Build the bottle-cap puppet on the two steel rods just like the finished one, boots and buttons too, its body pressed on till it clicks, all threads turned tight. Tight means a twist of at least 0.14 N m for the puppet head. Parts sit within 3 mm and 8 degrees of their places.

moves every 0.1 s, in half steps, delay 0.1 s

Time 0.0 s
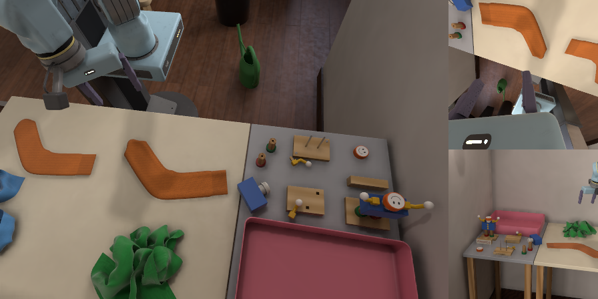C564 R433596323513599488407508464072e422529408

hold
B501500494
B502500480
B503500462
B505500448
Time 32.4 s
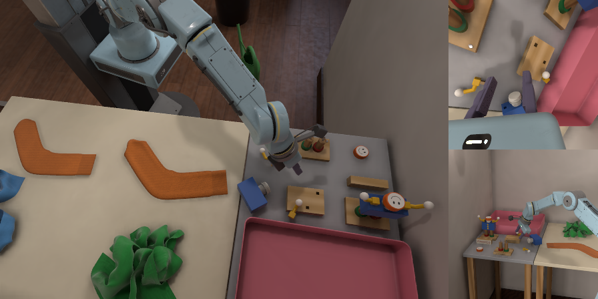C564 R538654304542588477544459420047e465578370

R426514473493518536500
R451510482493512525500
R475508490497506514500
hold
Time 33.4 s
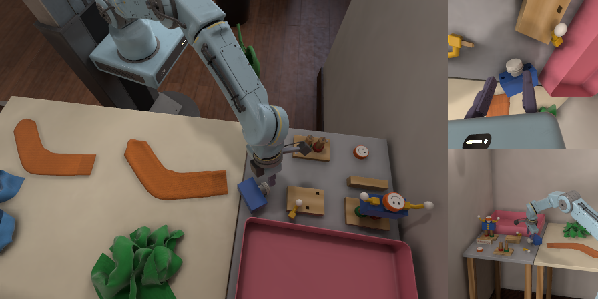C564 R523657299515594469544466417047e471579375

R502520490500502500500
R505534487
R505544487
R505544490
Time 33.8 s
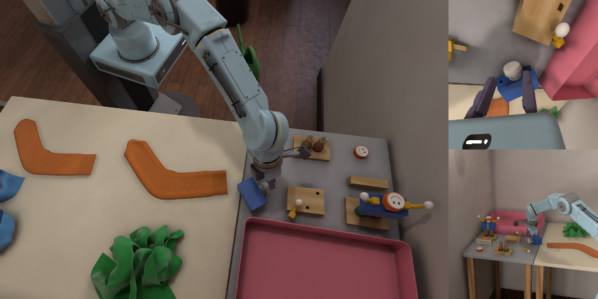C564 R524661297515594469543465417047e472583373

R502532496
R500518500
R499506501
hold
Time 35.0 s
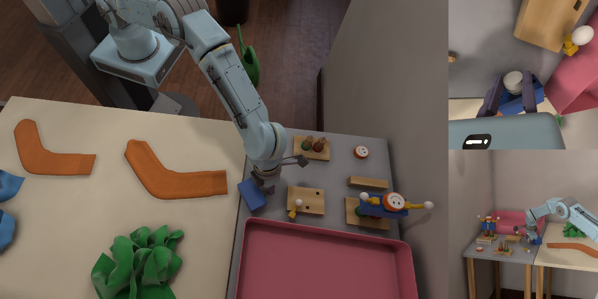C564 R524668296515594469543465417033e473588372

hold
R500478500502500496500
R500458500508502490500
R497452503525504477500
R496460504546506461500
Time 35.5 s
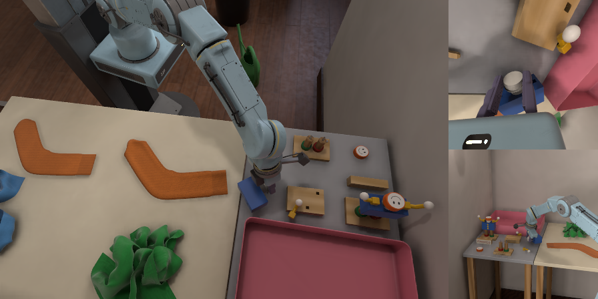C564 R524664296518594471541466415033e471585371

R491454502559508449500
R493448504564510439500
R493452501553512427500
R492460497535516419500
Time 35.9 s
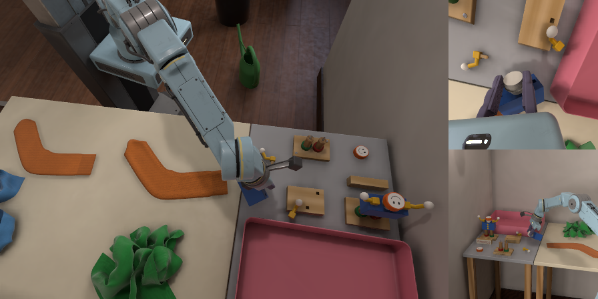C564 R523655297550587505527490404033e454586358

R493472493516518423500
R493486493505520428500e374544448
R493496493503520432500
R490504492504516434500
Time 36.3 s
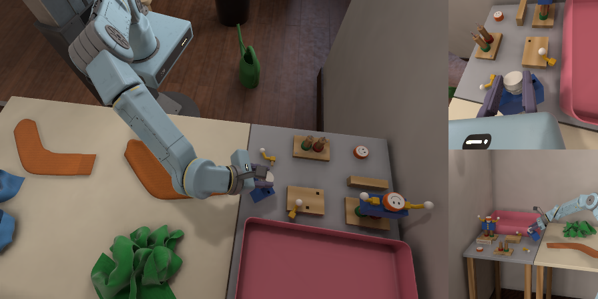C564 R522649296589545508511494401033e428591347

R489510494505512444500
R489516494508506458500
R493510498507500475500
R499508501505500487500
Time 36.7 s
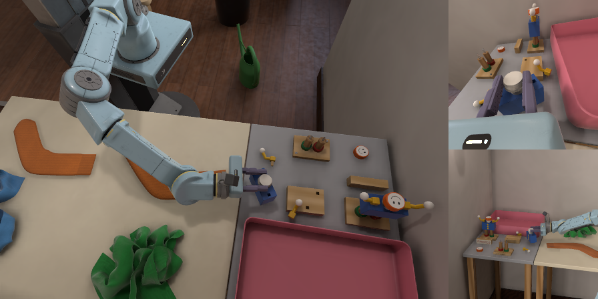C564 R520651295600506500501497400033e411612340

hold
hold
hold
hold
R501510504
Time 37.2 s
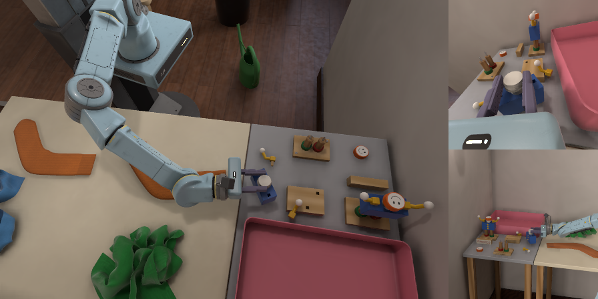C564 R520652295600501500500499400033e411616339

R503518506
R503518506
R501514501
R500512500
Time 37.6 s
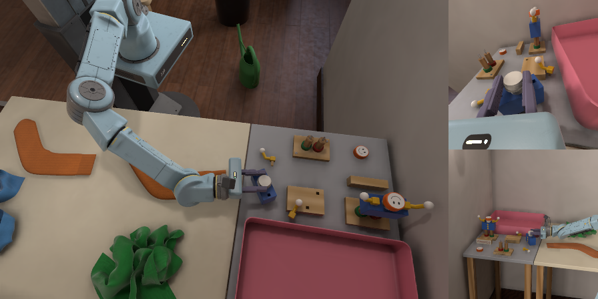C564 R520655296600501501501499400033e411618339

R500512500
hold
R500504500
R500504500499498501500
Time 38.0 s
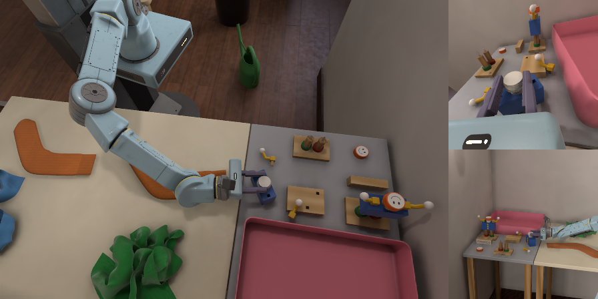C564 R520656296600501501501499400033e411620339

hold
hold
R500504500499500501514
R496502498
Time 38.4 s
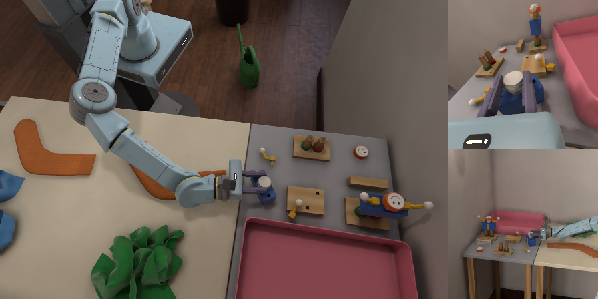C564 R521656296600501501501499400033e412620339

R483502496
R468498494500500500512
R456500497503502506500
R455500501508504515500
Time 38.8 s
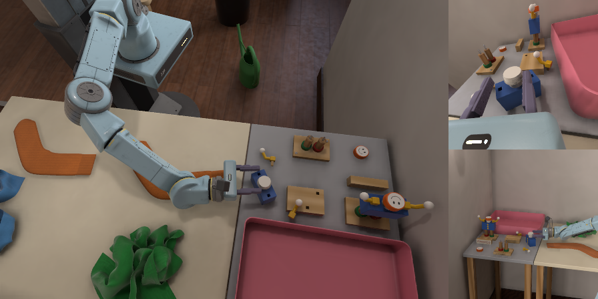C564 R516657295600502501501499400052e409619339

R474498507520510531500
R498500513531518545500
R509500516534526552500
R506504516536534557500
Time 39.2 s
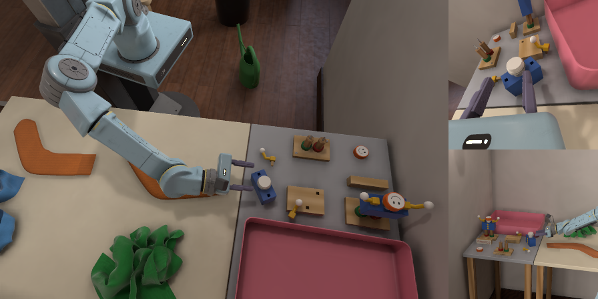C564 R512657297596528493489515402052e406603341

R504502513530536551500
R505498512521534541500
R502500509517532533500
R501500510516532532500
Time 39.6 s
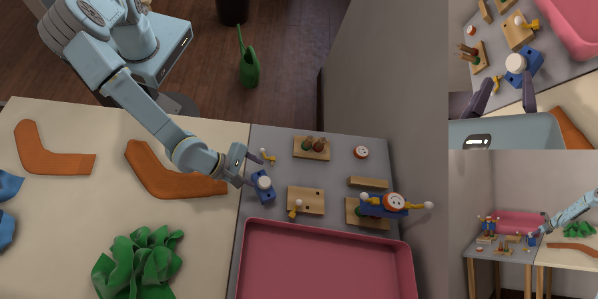C564 R512657299577561479457524413052e423578351

R504498510513532529500
R502500509509532524500e591462563
R500500508506532524500e590472566
R500498508507532526500e600482574
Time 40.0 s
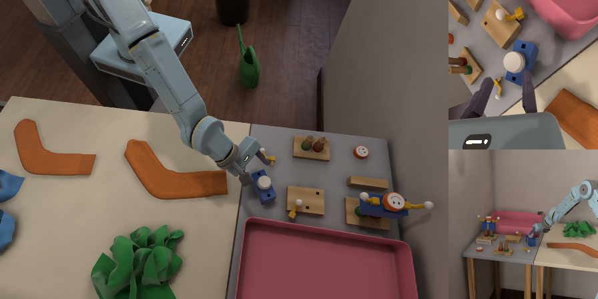C564 R512656301556576468433520429052e444566365

R502498509506532524500
R501500510502534523500e601506578
R501500510499534523500e596518578
R500498508499532520500e590530572
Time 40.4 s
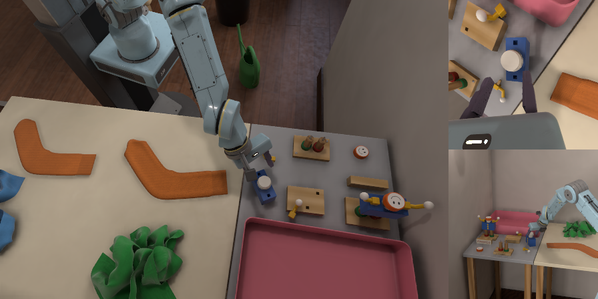C564 R512655302534585459415509448052e465564381

R501500507498526515500
R500500506497520511500e559532549
R500500503498510507500
hold
